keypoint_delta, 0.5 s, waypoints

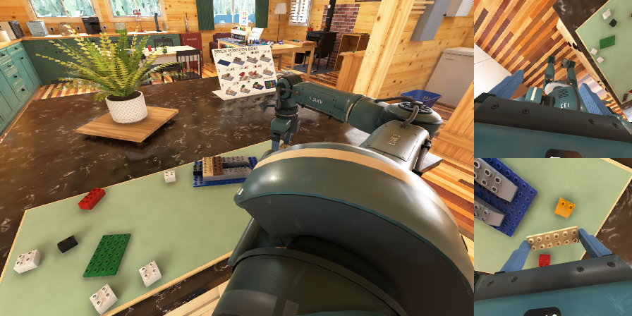R 148 385 603, 0 100 0, 53 -1 85, 95. L -326 -29 -110, 0 100 0, 44 0 90, 110. Base. Head -64 35. Camera 458, 0 57 82, 100 0 0

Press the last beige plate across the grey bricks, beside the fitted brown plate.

R368494469555500492445501507 L500501500 B500500500 E500500
